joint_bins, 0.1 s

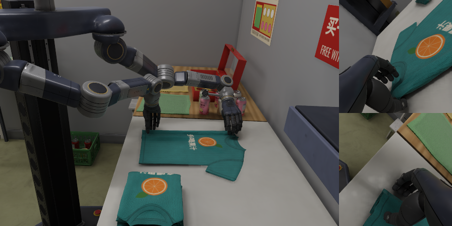R joints -54 71 -79 42 83 -68 -43, 174 329 828, 20 -21 -96, -67 68 -29, 48, tips 15 14 124, 21 78 125, 4 77 125, -12 77 122, -28 78 110. L joints 74 62 -49 25 96 -88 -108, 438 584 827, 26 -14 -95, -67 69 -29, 48, tips 15 -14 125, 21 -78 125, 4 -77 126, -12 -78 122, -28 -78 110. Torso joints 571. Base. Camera 958 -424 1420, -60 68 -42, 74 67 4

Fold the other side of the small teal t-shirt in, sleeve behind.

129 129 126 129 130 130 128 129 128 128 128 128 128 128 128 128 128 128 128 128 128 128 128 128 128 128 129 128 128 129 129 128 128 128 128 128 128 128 128 128 128 128 128 128 128 128 128 128 128 128
